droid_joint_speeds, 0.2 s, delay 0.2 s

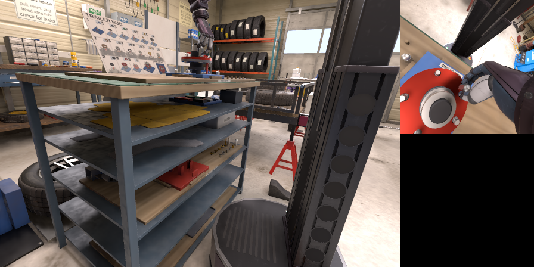R joints 74 35 -113 97 88 -62 -97, 402 -124 981, 34 -14 -93, -86 35 -37, 15, tips 13 26 104, 20 52 104, 5 55 105, -8 34 52, -17 33 47. Torso joints 893. Base. Camera 131 707 891, 28 -91 -30, -95 -31 5

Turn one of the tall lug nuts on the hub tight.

[-0.13, 0.19, 0.16, 0.16, -0.57, 0.33, 2.19, 0.99, 0.000, 0.000, 0.000, 0.000, 0.000, 0.000, 0.000, 0.000, 0.000, 0.000, 0.000, 0.000, 0.000, 0.000, 0.000, 0.000, 0.000, 0.000, 0.00]
